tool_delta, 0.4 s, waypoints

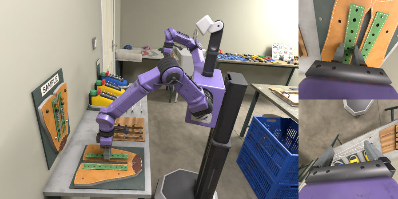R 154 389 1340, 0 100 0, -25 0 -97, 94. L -149 669 709, 0 100 0, 4 0 -100, 29. Base. Camera 707, 4 45 89, 100 -8 0

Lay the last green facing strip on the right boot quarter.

R500500500 L500500508500500500471 B500500500
